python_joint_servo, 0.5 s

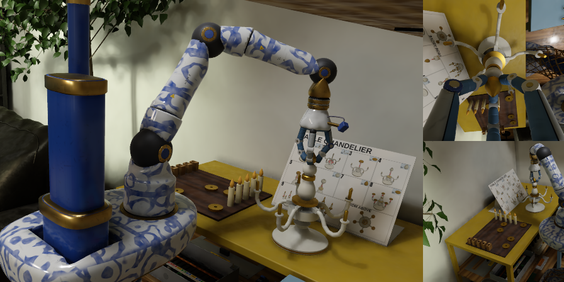R joints -1 27 -54 91 24 73 164, 424 -284 268, 2 1 -100, -75 66 -1, 24, tips 0 -21 146, 17 9 146, -17 10 146. Torso joints 508. Base. Camera -631 -772 582, 75 62 -25, 65 -76 7
arm.servo_j([-0.017, 0.469, -0.943, 1.593, 0.414, 1.276, 2.862])
arm.gripper.move(0.024)
arm.move_thumb(0.000, -0.021, 0.146)
arm.move_index(0.017, 0.009, 0.146)
arm.move_middle(-0.017, 0.010, 0.146)
torso.move(0.508)
base.move(0.000, 0.000, 0.000)

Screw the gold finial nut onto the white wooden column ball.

arm.servo_j([-0.016, 0.473, -0.942, 1.594, 0.418, 1.274, 2.866])
arm.gripper.move(0.031)
arm.move_thumb(0.000, -0.024, 0.146)
arm.move_index(0.021, 0.012, 0.147)
arm.move_middle(-0.020, 0.011, 0.146)
